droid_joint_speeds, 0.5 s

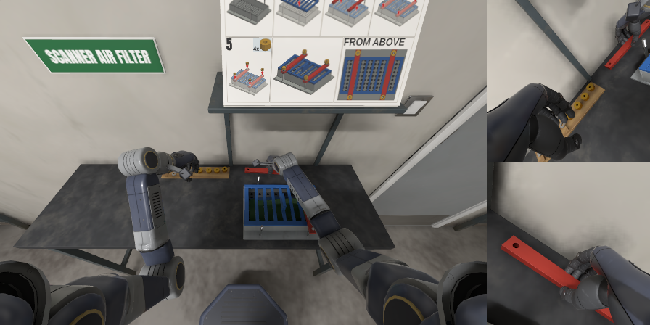R joints 13 35 -38 63 8 -55 26, 633 -125 16, 2 5 -100, 100 -2 2, 21, tips 15 44 124, 21 80 125, 4 80 125, -13 79 121, -28 77 109. L joints -1 22 10 109 16 -94 -24, 501 194 172, 6 -3 -100, -94 35 -7, 26, tips 15 -27 124, 21 -67 125, 4 -68 125, -12 -68 122, -27 -70 109. Torso joints 686. Base. Head 0 49. Camera 112 0 685, 66 0 -75, 0 -100 0

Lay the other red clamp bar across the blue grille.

[0.01, 0.02, 0.01, 0.11, 0.01, -0.13, -0.01, 0.93, 0.000, 0.000, 0.000, 0.000, 0.000, 0.000, 0.000, 0.000, 0.000, 0.000, 0.000, 0.000, 0.000, 0.000, 0.000, 0.00, 0.00, 0.00, 0.00, 0.00, 0.00, 0.00, 0.73, 0.000, 0.000, 0.000, 0.000, 0.000, 0.000, 0.000, 0.000, 0.000, 0.000, 0.000, 0.000, 0.000, 0.000, 0.000, 0.000, 0.000, 0.000, 0.000, 0.00, 0.00]
